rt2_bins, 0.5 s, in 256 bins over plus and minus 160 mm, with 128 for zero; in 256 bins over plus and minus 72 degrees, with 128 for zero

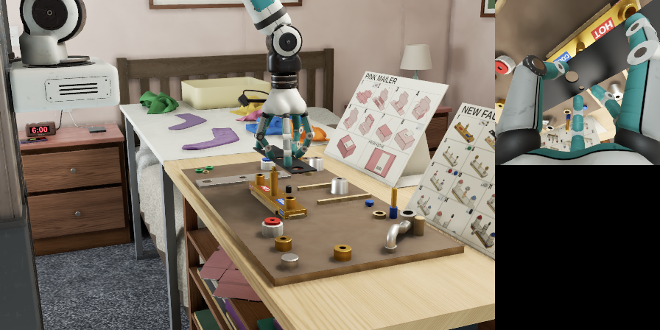R 535 -92 144, 0 -1 -100, 100 -4 0, 48, tips 0 -34 147, 91 -29 144, 17 26 147, -18 26 146, -90 -30 145. Base. Camera 5 -1262 457, 34 90 -26, 93 -36 -2

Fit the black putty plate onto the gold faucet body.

0 122 143 118 128 128 128 201 128 128 128 128 128 128 128 128 128 128 128 128 128 128 128 128 128 128
